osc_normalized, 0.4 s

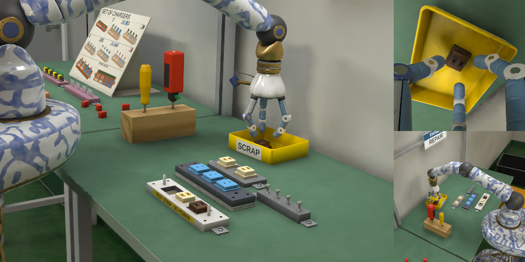R 602 -290 52, 0 1 -100, 91 -42 -1, 46, tips 0 -31 147, 27 15 147, -27 15 147. Base. Camera -674 -937 467, 80 53 -28, 56 -83 3

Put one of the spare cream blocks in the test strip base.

[-0.371, 0.000, 0.059, 0.000, 0.000, 0.000, 0.35, 0.000, 0.000, 0.000, 0.000, 0.000, 0.000, 0.000, 0.000, 0.000, 0.000, 0.000, 0.000]
